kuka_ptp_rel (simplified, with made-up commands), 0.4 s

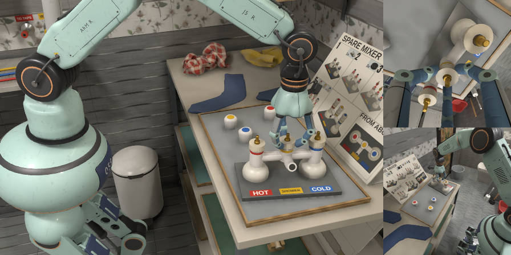R joints 9 38 78 1 57 73, 571 -93 132, 0 0 -100, 13 -99 0, 33, tips 0 -24 146, 22 11 146, -21 13 146. Torso joints 280. Base. Camera 366 -806 645, -4 84 -54, 100 1 -6

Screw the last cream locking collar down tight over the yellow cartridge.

PTP_REL {A1 0.10, A2 -0.07, A3 0.16, A4 0.29, A5 -0.06, A6 47.48}
GRIP(18.8)
SET_index({index_x -0.6, index_y 1.3, index_z -0.1})
SET_middle({middle_x -1.1, middle_y 0.0, middle_z 0.6})
